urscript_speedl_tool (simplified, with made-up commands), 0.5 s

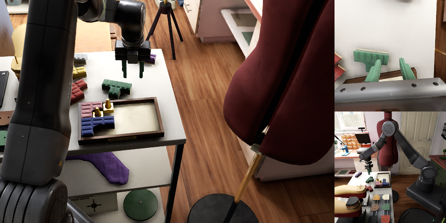R -64 724 843, 0 100 -1, 100 0 6, 43. Base. Camera 798, 5 73 68, 100 -7 0

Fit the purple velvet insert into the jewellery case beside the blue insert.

speedl(in_tool([0.169, 0.082, 0.012, -0.01, 0.00, -1.44]), a=5)
rq_move(156)
set_base([0.000, 0.000, 0.000])
